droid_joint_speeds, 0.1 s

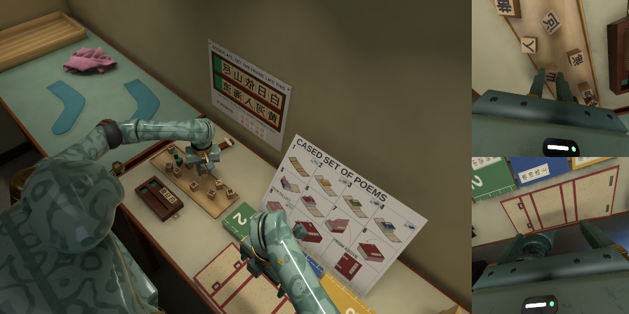R joints 115 59 -87 131 -115 119 -147, 383 -230 215, -1 0 -100, -1 -100 0, 110. L joints 78 36 -69 90 111 -118 -36, 552 202 53, -1 0 -100, -81 58 0, 23. Torso joints 244. Base. Camera 133 -392 994, 45 46 -77, 72 -69 1

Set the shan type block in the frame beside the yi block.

[0.00, 0.00, 0.00, 0.00, 0.00, 0.00, 0.00, 0.00, 0.24, 0.17, -0.08, 0.26, 0.34, -0.15, 0.41, 0.87, 0.000, 0.000, 0.000, 0.00]
